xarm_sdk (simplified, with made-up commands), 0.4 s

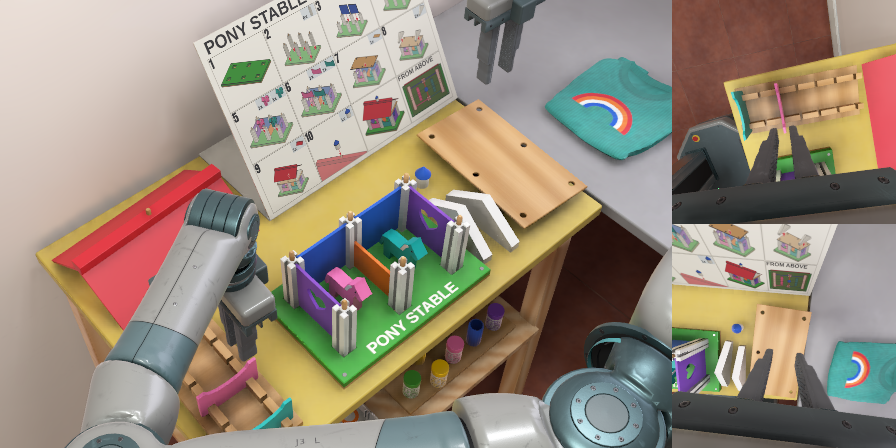R 598 -312 914, 0 0 -100, -13 -99 0, 37. L 534 296 841, 0 0 -100, 99 -13 0, 19. Base. Camera -26 666 1908, 45 -44 -78, -70 -71 0
right.set_servo_cartesian([597.8, -312.1, 914.2, 179.8, 0.0, -7.4])
right.set_gripper_position(244)
left.set_servo_cartesian([534.5, 296.5, 841.1, 179.9, 0.2, 82.7])
left.set_gripper_position(125)
base.move(0.0, 0.0, 0.0)

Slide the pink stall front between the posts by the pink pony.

right.set_servo_cartesian([598.3, -312.4, 913.5, 179.9, 0.0, -7.4])
right.set_gripper_position(248)
left.set_servo_cartesian([534.6, 302.1, 803.3, 180.0, 0.3, 84.8])
